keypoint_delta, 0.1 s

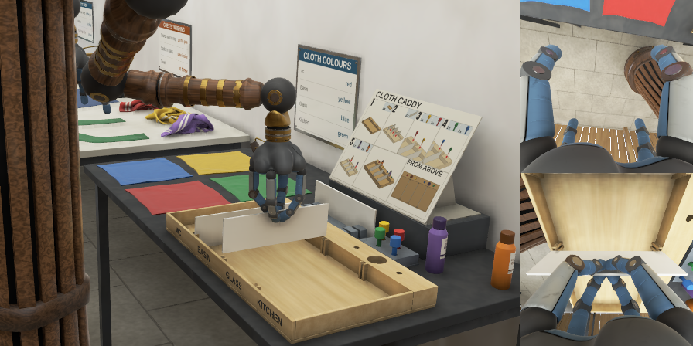R 60 568 1556, 3 100 -6, 96 -4 -28, 6, tips 0 -13 176, 11 -2 177, -1 12 176, -12 1 176. L -531 412 1982, 0 100 0, 99 0 -14, 195, tips 0 110 179, 110 0 179, 0 -110 179, -110 0 179. Base. Camera 1521, 1 29 96, 100 -3 0

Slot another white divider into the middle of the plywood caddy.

R499505500507501497496501500t497518487i479516485m506480487r521486486 B500500500
